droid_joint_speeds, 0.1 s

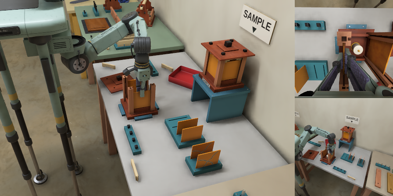R joints -20 110 73 120 -116 -94 -104, 498 -273 130, 0 0 -100, 0 100 0, 2. Torso joints 584. Base. Camera 204 -1265 859, 25 77 -59, 95 -30 2

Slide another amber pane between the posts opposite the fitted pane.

[0.00, 0.00, 0.00, 0.00, 0.00, 0.00, 0.00, 0.86, 0.000, 0.000, 0.000, 0.00]
